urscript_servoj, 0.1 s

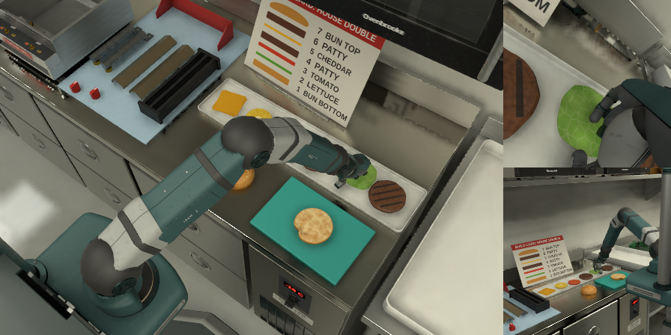R joints 18 60 84 2 0, 689 -191 2, -4 1 -100, 95 -31 -4, 26, tips 16 18 106, 16 75 107, 6 43 75. Torso joints 735. Base. Camera -46 -446 1207, 42 35 -84, 61 -79 -3
servoj([0.3186, 1.0429, 1.4632, 0.0314, 0.0015])
rq_move(186)
set_thumb([0.016, 0.018, 0.106])
set_index([0.016, 0.075, 0.107])
set_middle([0.006, 0.043, 0.075])
set_torso([0.735])
set_base([0.000, 0.000, 0.0000])

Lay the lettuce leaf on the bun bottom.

servoj([0.3174, 1.0418, 1.5140, -0.0873, 0.0001])
rq_move(183)
set_thumb([0.016, 0.018, 0.107])
set_index([0.015, 0.077, 0.108])
set_middle([0.006, 0.043, 0.074])
set_base([0.000, 0.000, 0.0001])
